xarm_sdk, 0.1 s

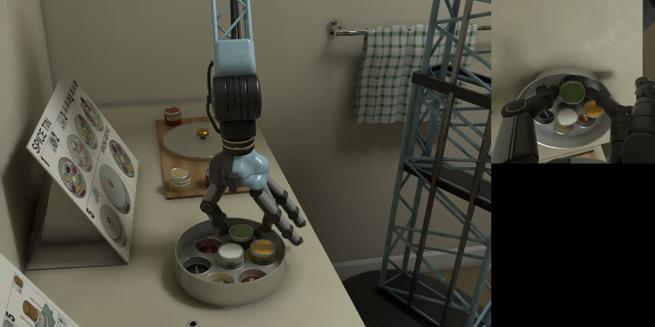R 645 -36 56, -4 3 -100, -66 75 5, 46, tips 0 -37 176, 30 113 166, 0 33 178, -30 113 167. Camera 1235 704 711, -55 -69 -47, -78 62 2
arm.set_servo_cartesian([644.8, -36.3, 56.5, 177.2, -0.3, -138.9])
arm.set_gripper_position(259)
arm.move_thumb(0.0, -37.0, 176.2)
arm.move_index(30.3, 113.4, 166.0)
arm.move_middle(0.0, 32.7, 178.1)
arm.move_ring(-30.3, 113.1, 166.6)

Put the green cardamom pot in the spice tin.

arm.set_servo_cartesian([644.5, -36.8, 54.4, 177.2, -0.2, -138.9])
arm.set_gripper_position(178)
arm.move_thumb(0.0, -34.5, 175.9)
arm.move_index(30.3, 114.0, 165.3)
arm.move_middle(0.0, 29.2, 178.3)
arm.move_ring(-30.3, 118.1, 162.4)
